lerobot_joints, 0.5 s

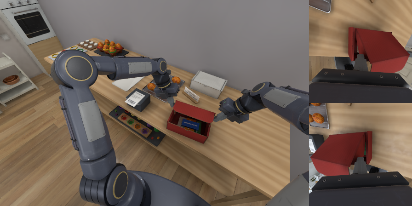R joints -33 30 -36 95 25 61 -9, 479 -110 1018, 2 42 -91, -3 -91 -42, 0. L joints 11 30 25 91 -9 62 13, 488 109 1018, -2 -42 -91, -4 -91 42, 0. Torso joints 516. Base. Camera 45 30 1527, 61 25 -75, 38 -93 0
{"right_j1.pos": -33.0, "right_j2.pos": 29.7, "right_j3.pos": -35.8, "right_j4.pos": 94.9, "right_j5.pos": 24.8, "right_j6.pos": 61.1, "right_j7.pos": -9.3, "right_grip.pos": 0, "left_j1.pos": 11.1, "left_j2.pos": 30.4, "left_j3.pos": 25.2, "left_j4.pos": 90.7, "left_j5.pos": -8.5, "left_j6.pos": 61.6, "left_j7.pos": 12.9, "left_grip.pos": 0, "t1.pos": 515.8, "forward.pos": 0.0, "left.pos": 0.0, "turn_left.pos": 0.0}

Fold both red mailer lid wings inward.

{"right_j1.pos": -29.8, "right_j2.pos": 31.5, "right_j3.pos": -33.0, "right_j4.pos": 104.7, "right_j5.pos": 28.1, "right_j6.pos": 50.2, "right_j7.pos": -15.7, "right_grip.pos": 0, "left_j1.pos": 13.4, "left_j2.pos": 31.9, "left_j3.pos": 23.7, "left_j4.pos": 100.7, "left_j5.pos": -9.4, "left_j6.pos": 50.5, "left_j7.pos": 10.8, "left_grip.pos": 0, "t1.pos": 515.7, "forward.pos": 0.0, "left.pos": -0.1, "turn_left.pos": 0.0}
